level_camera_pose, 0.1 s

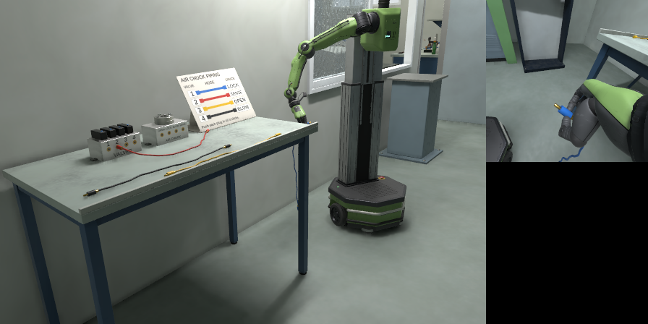R 354 588 2334, 33 94 9, 4 8 -100, 3, tips 18 34 106, 19 58 107, 6 45 63, -11 43 55. Base. Camera 1343, -1 32 95, 100 4 0
R589647833533594509504508400003t500500500i500500500m500500500r500500500 B500500500

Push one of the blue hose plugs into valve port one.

R589640833533594509505508400000t501506497i501494497
